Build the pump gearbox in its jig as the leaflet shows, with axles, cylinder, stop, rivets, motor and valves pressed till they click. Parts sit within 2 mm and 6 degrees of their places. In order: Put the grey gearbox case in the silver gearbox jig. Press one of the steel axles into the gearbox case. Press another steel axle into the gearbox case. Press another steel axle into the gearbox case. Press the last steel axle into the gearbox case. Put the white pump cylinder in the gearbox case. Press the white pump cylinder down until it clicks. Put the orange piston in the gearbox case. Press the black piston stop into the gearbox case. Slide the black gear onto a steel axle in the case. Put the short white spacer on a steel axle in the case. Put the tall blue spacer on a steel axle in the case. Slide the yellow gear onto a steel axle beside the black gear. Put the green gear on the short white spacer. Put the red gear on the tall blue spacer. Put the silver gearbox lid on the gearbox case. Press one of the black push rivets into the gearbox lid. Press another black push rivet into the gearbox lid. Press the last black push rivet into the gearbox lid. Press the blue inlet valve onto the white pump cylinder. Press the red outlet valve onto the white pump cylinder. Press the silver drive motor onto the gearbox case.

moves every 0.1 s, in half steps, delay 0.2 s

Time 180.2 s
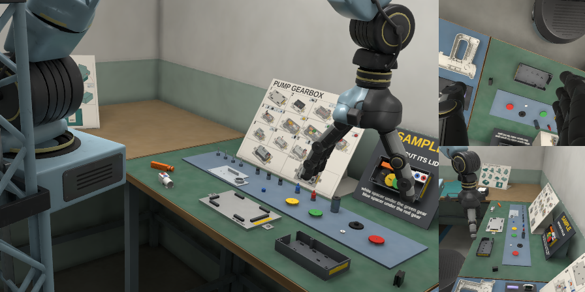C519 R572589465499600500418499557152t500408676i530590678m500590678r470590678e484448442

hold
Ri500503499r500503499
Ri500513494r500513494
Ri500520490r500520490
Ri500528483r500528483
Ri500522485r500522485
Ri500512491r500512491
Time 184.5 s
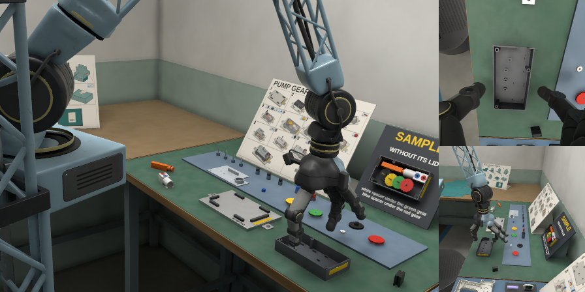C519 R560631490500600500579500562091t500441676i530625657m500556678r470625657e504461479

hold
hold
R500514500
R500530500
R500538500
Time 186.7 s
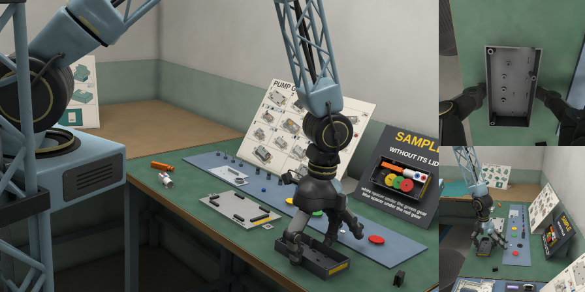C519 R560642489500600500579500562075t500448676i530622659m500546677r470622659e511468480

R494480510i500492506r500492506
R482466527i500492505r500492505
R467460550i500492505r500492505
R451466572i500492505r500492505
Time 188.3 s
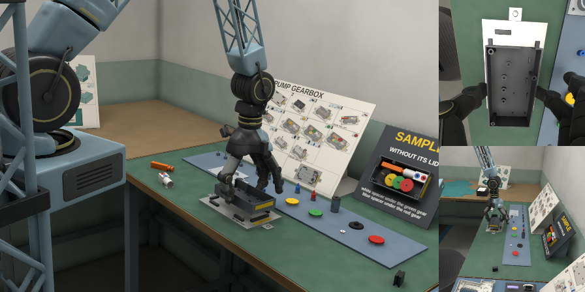C519 R524634544500600499578500562074t500449676i530595676m500547678r470595676e485458515

R499502503502500499500
hold
hold
hold
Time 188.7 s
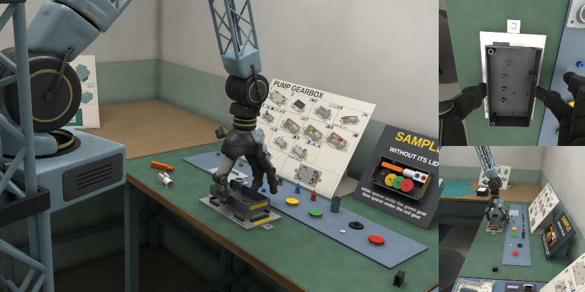C519 R523636547500600500578500562074t500449676i530595676m500547678r470595676e484460519

R500504496505500497500
R500508496511500495500
R499506494511500495500
R500504496509500496500
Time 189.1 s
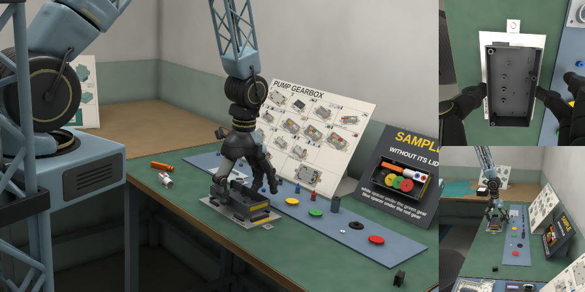C519 R523636547501600502578497562074t500449676i530595676m500547678r470595676e485460518

R499504498
R499506498
R501504497
R500502496
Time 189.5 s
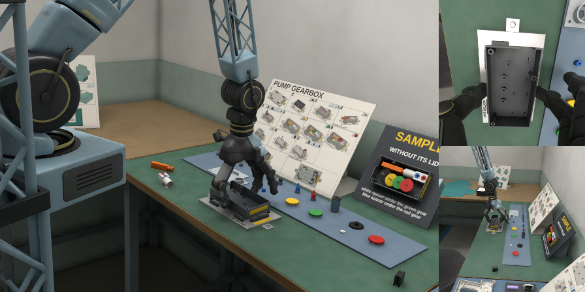C519 R523637546504600508578492562074t500449676i530595676m500547678r470595676e488460514

R498504496496500502500
R498506501490500503500
R500508504490500503500
R502506504492500502500
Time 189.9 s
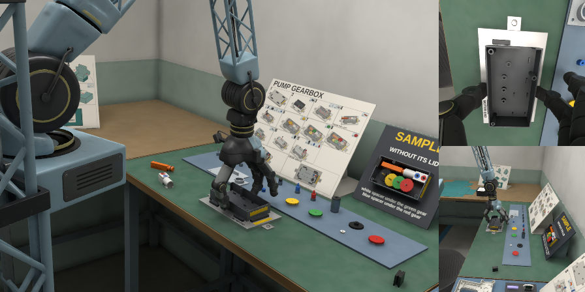C519 R523638546503600506578494562074t500450676i530595676m500547678r470595676e488460515

R501506502
R499504503498500501500
R500502500
hold
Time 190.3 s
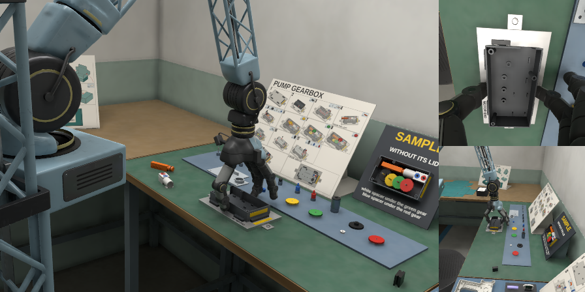C519 R523640546502600501578498562074t500450676i530595676m500547678r470595676e487462521

hold
R500502500t500513499i500500501m500480497r500500501
Rt500504500i500500501m500493500r500500501
Rt500499500i500499500m500500501r500499500
Ri500499500m500501500r500499500
Rt500499500
Rm500500499
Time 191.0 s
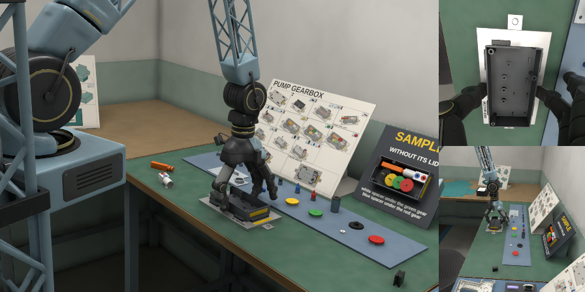C519 R523640546502600501578498562077t500448676i530594676m500548678r470594676e487463521

Rt500496501i500503499m500503500r500503499
Rt500495501
Ri500502499m500503500r500502499
R500498500t500492500i500513493m500504500r500513493
Rt500491499i500518489m500507500r500518489
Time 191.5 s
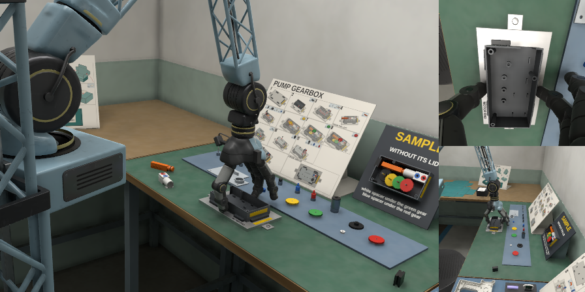C519 R523640546502600501578498562083t500445677i530597675m500551678r470597675e487463521

R500498500t500491499i500520488m500508500r500519488
R500496500t500493499i500514490r500515490
R500490500i500510492r500510492
R500484500t500500499i500505495r500507495
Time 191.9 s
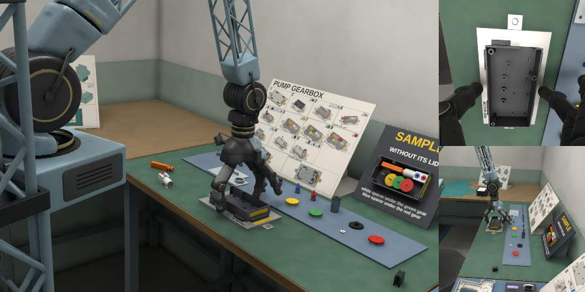C519 R523640546502600501578498562100t500435677i530617664m500558678r470615665e487463521

R500476500499500503500
R500472500t500502500r500504496
R500480500t500502500i500506494
R500492500498500501500t500503500
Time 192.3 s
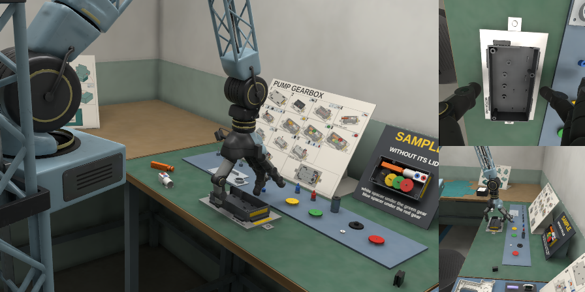C519 R523636546501600501578499562103t500434676i530618662m500560678r470623659e485460519

hold
hold
R498492514500496500500m500498500
R496486531500492500500t500505500m500495500
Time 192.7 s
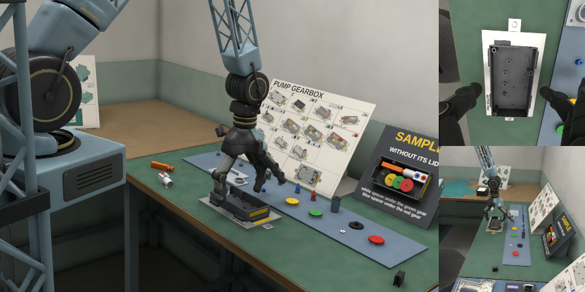C519 R523634546500600500578500562100t500436676i530619662m500560678r470625657e483459518

R493486544500488500500t500508500m500491500
R492490547500486500500t500511500m500489500
R494492550500486500500t500510500m500488496
R493494548500486500500m500488491
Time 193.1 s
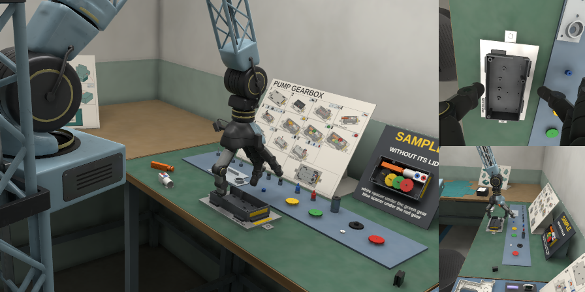C519 R522632553500600500574500567089t500441676i530619662m500554678r470625657e481458520

R494496550500486500500t500506499m500489487
R493496548500486500500t500507494m500490486
R492496551500486500500t500510489m500490491
R491498549500486500500t500511485m500490495
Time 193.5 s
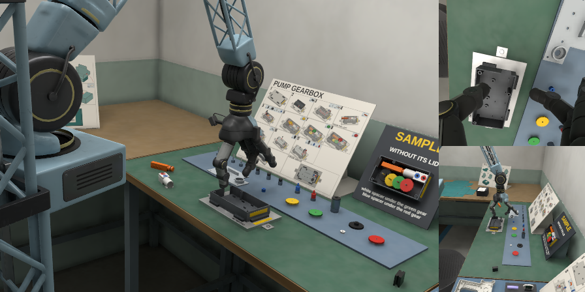C519 R520630564500600500566500575065t500450675i530619662m500538667r470625657e479460524

R493498548500486500500t500511487m500490499
R493498548502486499500t500509491m500490499
R494496550502484499500t500506496m500489500
R493498548500484500500t500505500m500495500
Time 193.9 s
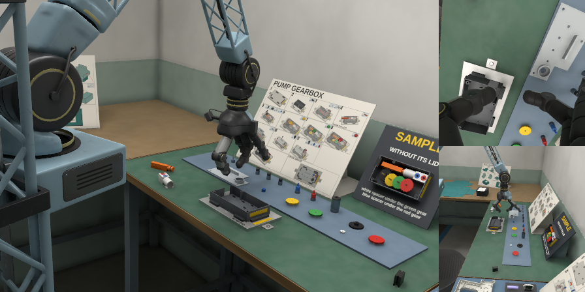C519 R519630575500600500558500582038t500464660i530619662m500526660r470625657e478462528

R494500550500486500500t500504501m500495500
R494500550500486500500t500505501
R493498548500486500500t500506501
R494498550502486499500t500506500
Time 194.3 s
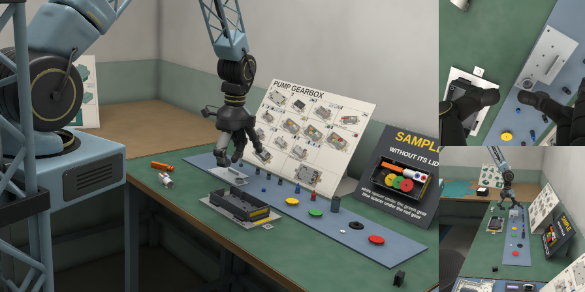C519 R517630585500600500548500588025t500470658i530619662m500518660r470625657e477464533

R491500549502486499500t500506500
R491500549500486500500t500505500
R494500550500486500500t500505500
R495500547500486500500t500500499m500498499r500500501
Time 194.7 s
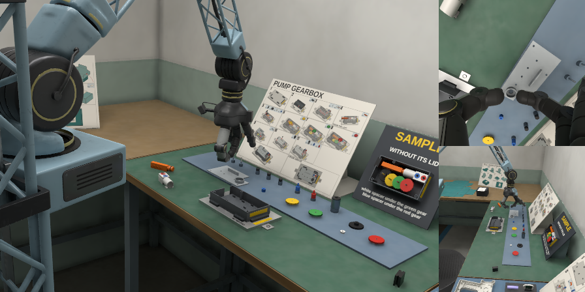C519 R516630596500600500538500592017t500477658i530619662m500517660r470625657e477467537

R493500548500486500500t500503498i500504497m500493497r500496504
R492500551502486499500t500502500i500506495m500500501r500499500
R494500550502486499500t500503499i500504496m500497499r500499501
R495502547500486500500t500501501i500503497m500504502r500503497
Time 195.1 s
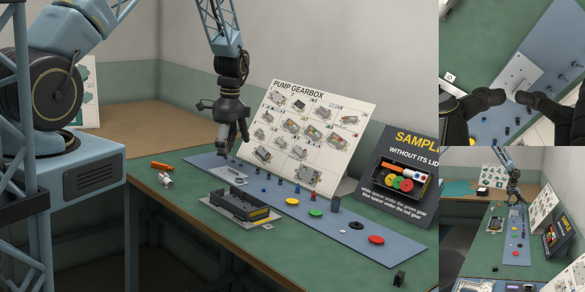C519 R514630608500600500527500596010t500480657i530622660m500513659r470622659e477472542

R493502548500486500500
R492502551500486500500m500503501r500503497
R491502549500486500500r500503497
R494502550502486499500
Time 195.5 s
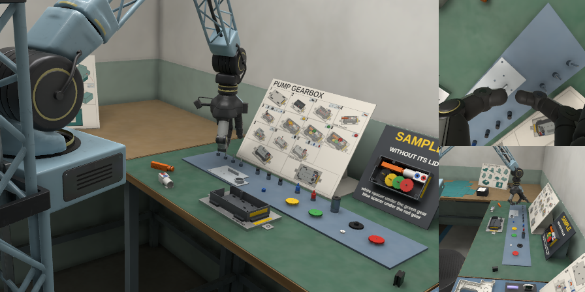C519 R513630618500600499518501598012t500481658i530624657m500516660r470622659e477476546

R495502547502486499500
R495502547502486499500
R493504548501486502500
R491504549501486502500
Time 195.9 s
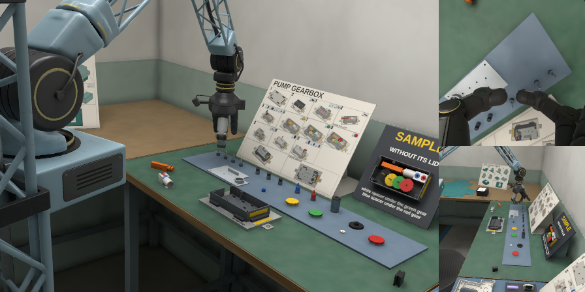C519 R512630628501600500507500600012t500481658i530624657m500517660r470622659e477481551

R494504550500484500500
R493506548502486499500
R493508548502486499500
R495510547502486499500
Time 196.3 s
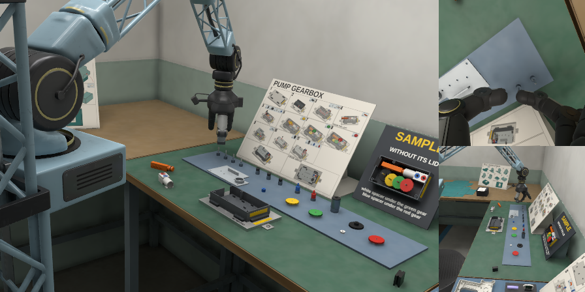C519 R510631639500600500496500600012t500481658i530624657m500517660r470622659e478487555

R495514543500488500500
R495516534500492500500
R496512520
R499504507502498499500
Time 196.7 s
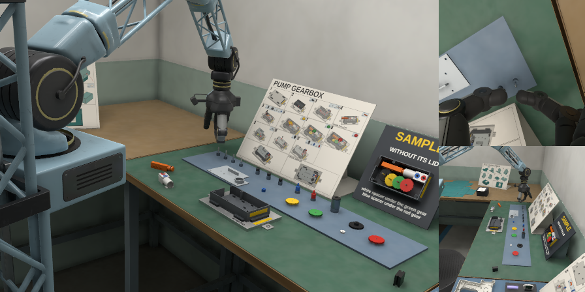C519 R509634649500600500486500599012t500481658i530624657m500517660r470622659e478495560

hold
hold
hold
R502514499
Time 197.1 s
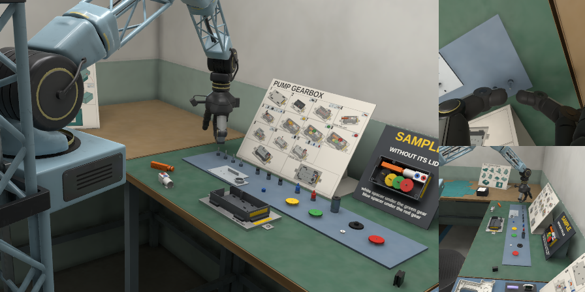C519 R509635650500600500485500599012t500481658i530624657m500517660r470622659e478497562

R504526500
R503530501
R501522502
R500510500
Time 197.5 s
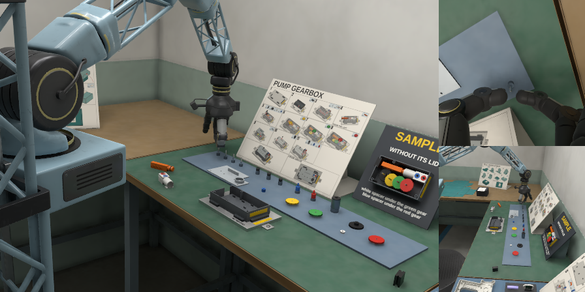C519 R509639650500600500485500599012t500481658i530624657m500517660r470622659e478499563

R500504500
hold
R500500500
hold
hold
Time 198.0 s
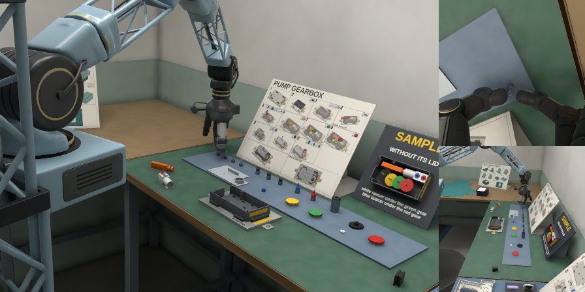C519 R509641651500600500485500599012t500481658i530624657m500517660r470622659e478501564

Rt500504500m500496500r500503497
Rt500506500m500495500
Rm500495500
Rt500504500m500495500r500503497
Rt500504500m500495500
Rt500504500m500495500
Rt500504500
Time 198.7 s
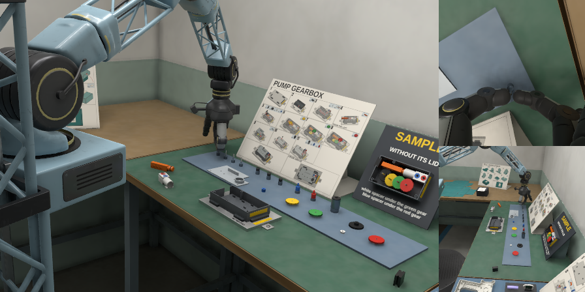C519 R509641651500600500485500599002t500486658i530624657m500511660r470621660e478501564

Rt500502498i500498502m500495497r500502498
R500498500i500495504m500495496r500501499
R500490500t500503497i500493506m500493496r500500499
R500482500i500494505r500500499
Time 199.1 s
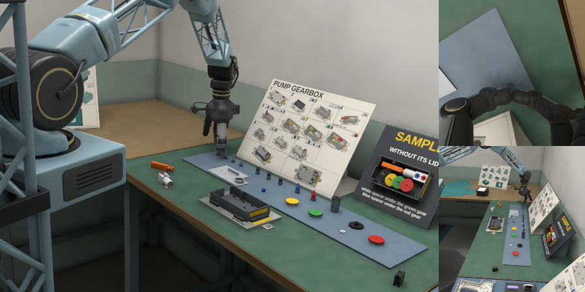C519 R509641651500600500485500599000t500488659i530624657m500509661r470621661e478501564

R500478500t500505498i500494504m500493497r500500499
R500472491500496500500t500505497i500495504r500501499
R501460475500490500500i500495504m500492496r500502498
R503454447500482500500t500506496i500495503m500491495r500502498
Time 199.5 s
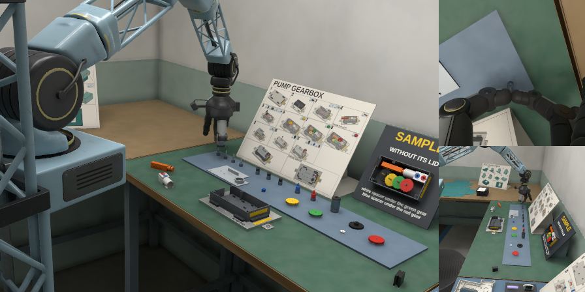C519 R509638651500600500485500599000t500488658i530617663m500508660r470615665e478499563

R505458421501474502500
R507468403501470502500t500507496i500497502m500490494r500503498
R508476395503470501500i500497502m500489494
R503484394501470502500i500496503m500488493r500503498
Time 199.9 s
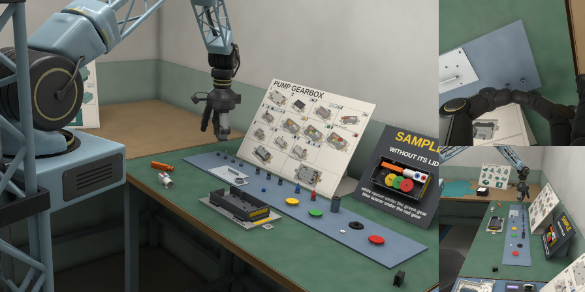C519 R509630640500600501472499596000t500488658i530610668m500508660r470611668e480487554

R505490393501468502500t500508495i500495503
R507494394501468502500i500495503m500487492r500499501
R509496393498470501500
R505498394499470503500t500509495i500496502m500485491r500498501
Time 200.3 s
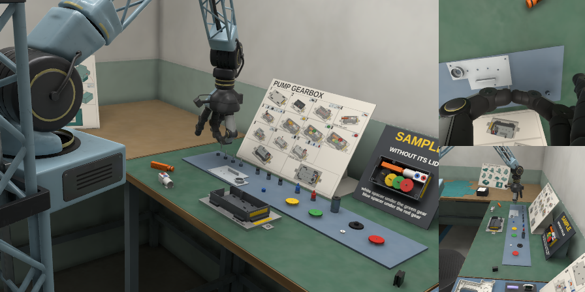C519 R510626618499600503451497587000t500489658i530606670m500507661r470614666e484474538

R505502394499468503500t500509494i500496502m500485490r500498501
R506506392499468503500i500496502m500484489r500497502
R506508392501470502500t500510494i500496502m500483489r500494504
R507512394501470502500i500496502m500483488r500493504
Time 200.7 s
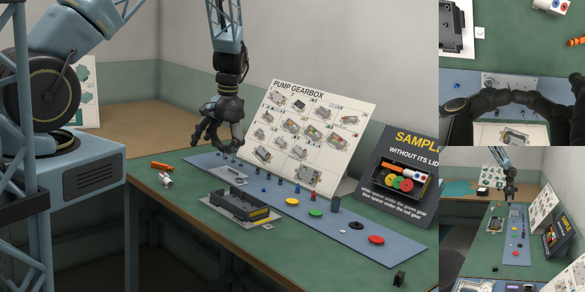C519 R512625592498600504429496571000t500489658i530601673m500507661r470611668e490464520

R507516394499470503500
R507524398499470503500t500510493i500497501r500496502
R505532403499470503500i500497501r500495503
R504540420499474503500
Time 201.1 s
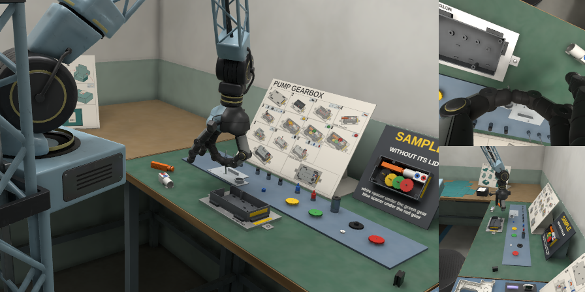C519 R513628571496600504416494555000t500489658i530598675m500508661r470604672e494462509

R504542449499482503500
R502532477500490500500
R500516491
hold
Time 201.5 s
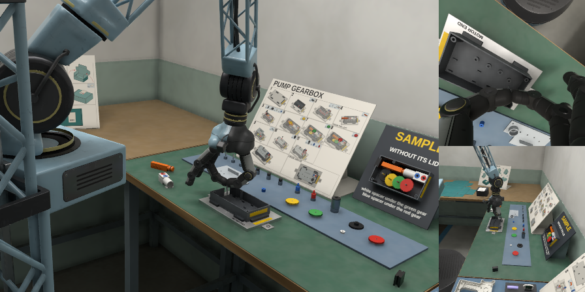C519 R514636555493600503408493538000t500489658i530595676m500508661r470600675e501464501

hold
hold
R499500503
R497500504
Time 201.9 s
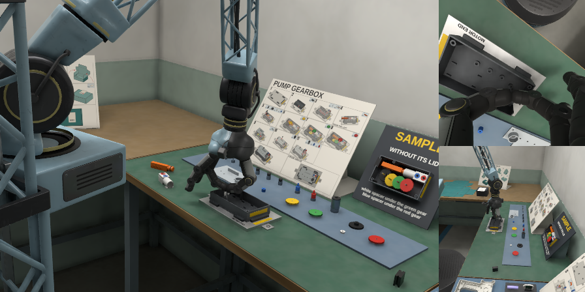C519 R514637553494600503407493536000t500489658i530595676m500508661r470599675e502465502

R497502504
hold
R500500500
hold
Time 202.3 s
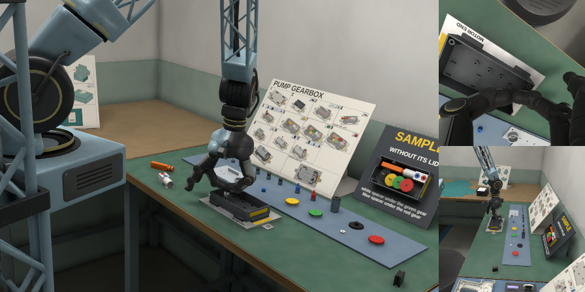C519 R514638554494600503407493537000t500489658i530595676m500508661r470599675e501465502

hold
hold
hold
hold
hold
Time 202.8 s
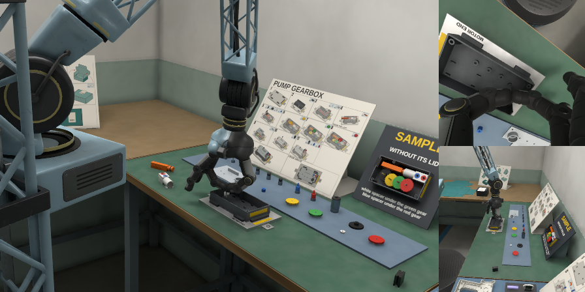C519 R514637554494600503407493537000t500489658i530595676m500508661r470599675e501465502

R499500503
R500498504
hold
R499498503
hold
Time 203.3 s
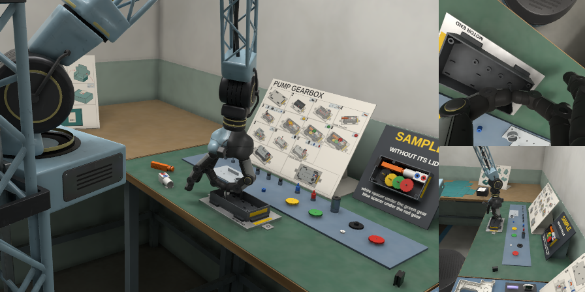C519 R514637555494600503407493537000t500488658i530595676m500508661r470599675e501465502

R500502500
R500504500
R500504500
R500500500
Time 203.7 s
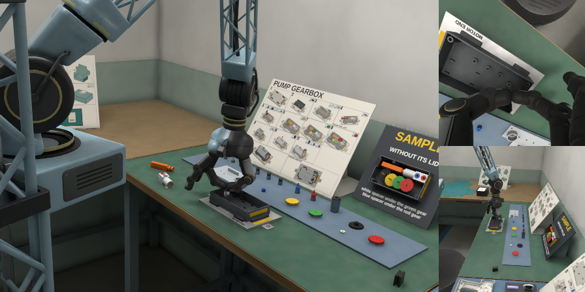C519 R514637555494600503407493536000t500488658i530595676m500508661r470599675e501465502

hold
hold
hold
hold
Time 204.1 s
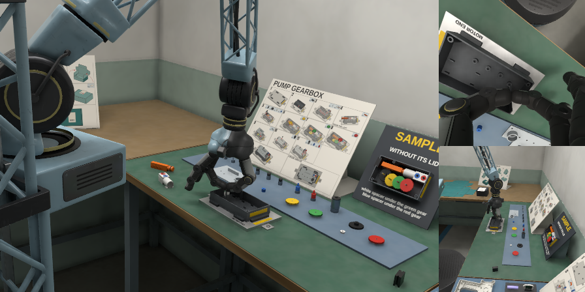C519 R514637555494600503407493536000t500488658i530595676m500508661r470599675e501465503

hold
hold
hold
R499498498
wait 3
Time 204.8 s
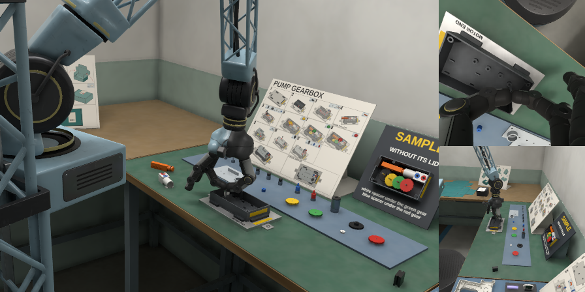C519 R514637555494600503407493536000t500488658i530595676m500508661r470599675e501465502

R500502500
R500504500
R500506500
R500500500
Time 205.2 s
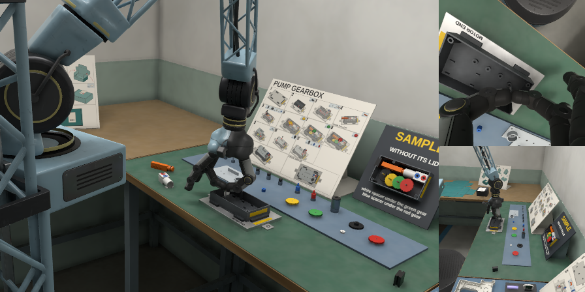C519 R513637555494600503407493536000t500488658i530595676m500508661r470599675e501465502

hold
hold
hold
hold
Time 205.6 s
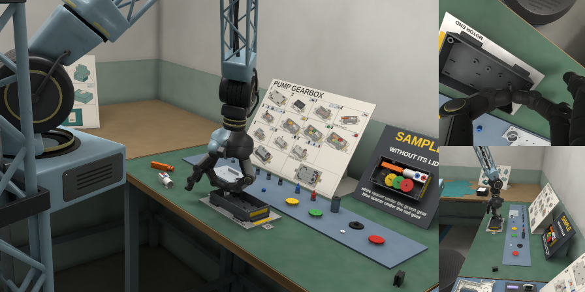C519 R514637555494600503407493536000t500488658i530595676m500508661r470599675e501465502

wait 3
R499498498
hold
hold
R502502499
R502504499
R500504500
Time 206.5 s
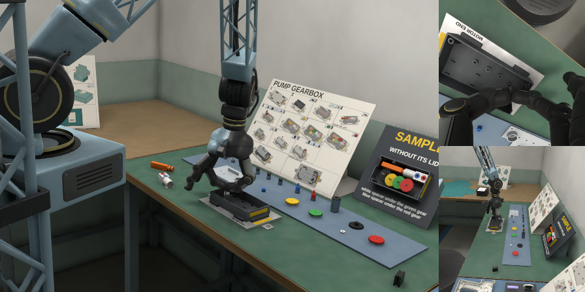C519 R513637554494600503407493536000t500488658i530595676m500508661r470599675e501465502

R500500500
hold
hold
hold
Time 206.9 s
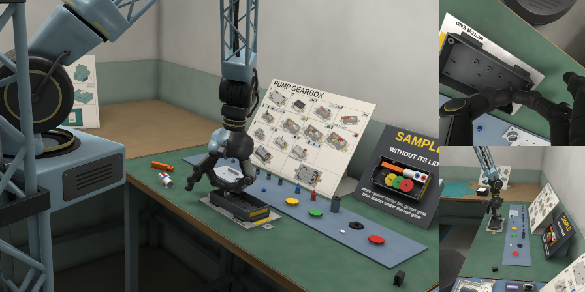C519 R514637554494600503407493536000t500488658i530595676m500508661r470599675e501465502

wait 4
R498498501
hold
hold
R499500498
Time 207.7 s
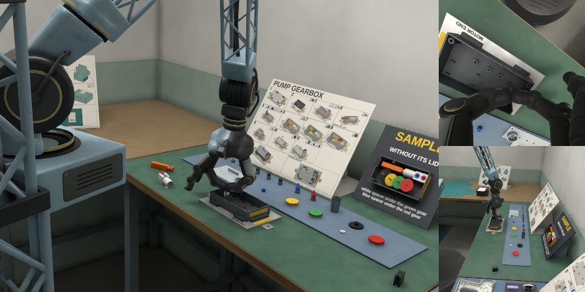C519 R513637554494600503407493537000t500488658i530595676m500508661r470599675e501465502

R499502498
R500504500
R500504500
R500500500
hold
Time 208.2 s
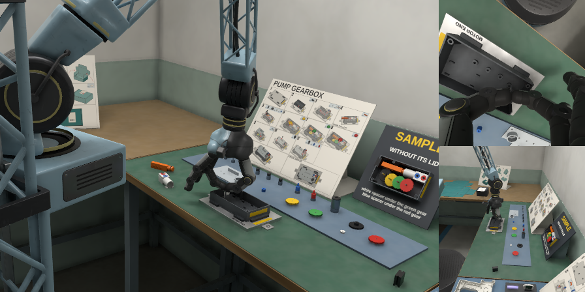C519 R513637554494600503407493536000t500488658i530595676m500508661r470599675e501465502

hold
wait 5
R501498497
hold
hold
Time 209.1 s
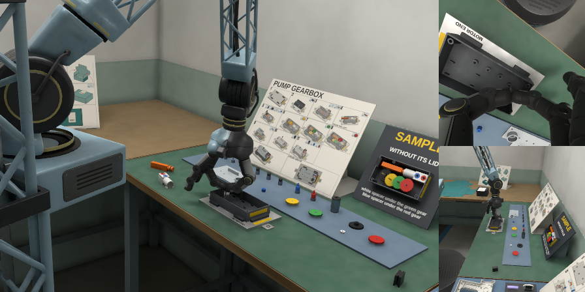C519 R513637554494600503407493536000t500488658i530595676m500508661r470599675e501465502

hold
R500502500
R499504498
R500506500
R500500500
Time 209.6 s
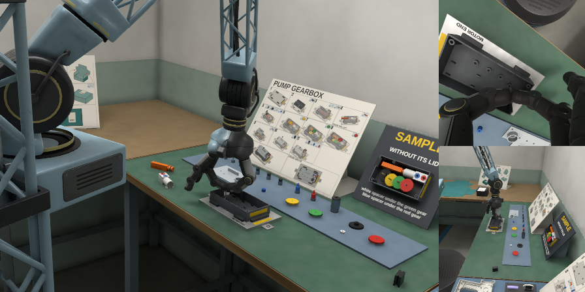C519 R513637554494600503407493536000t500488658i530595676m500508661r470599675e501465502

hold
hold
hold
hold
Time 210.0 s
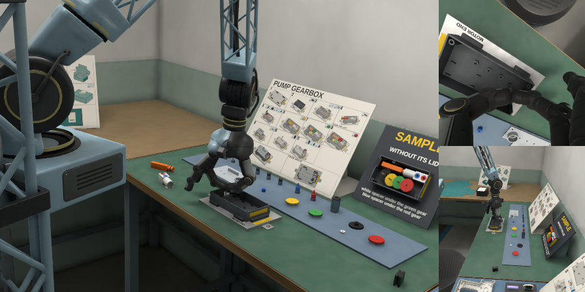C519 R513637554494600503407493536000t500488658i530595676m500508661r470599675e501465502

hold
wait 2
R502498499
R503498501t500510494m500482487
hold
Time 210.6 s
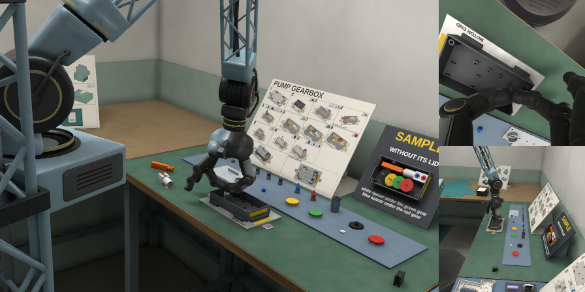C519 R513637554494600503407493536000t500488658i530595676m500508661r470599675e501465502

R503500501
hold
hold
R500502500
